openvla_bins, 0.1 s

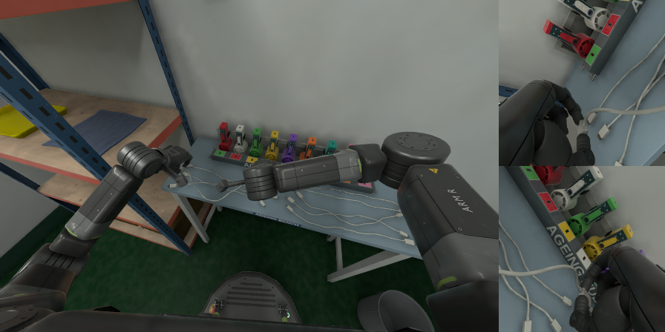R 52 57 589, 24 54 81, -4 -82 57, 0, tips 18 38 104, 19 58 108, 7 44 63, -11 43 56, -22 42 51. L -254 13 620, -28 47 84, -46 70 -55, 4, tips 17 -34 106, 20 -59 108, 6 -45 62, -10 -43 56, -22 -41 51. Base. Camera 580, 0 -65 -76

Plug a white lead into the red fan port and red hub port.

118 116 129 134 121 139 0 128 128 128 128 128 128 128 128 128 128 128 128 128 128 128 128 124 126 127 131 123 0 128 128 128 128 128 128 128 128 128 128 128 128 128 128 128 128 128 128
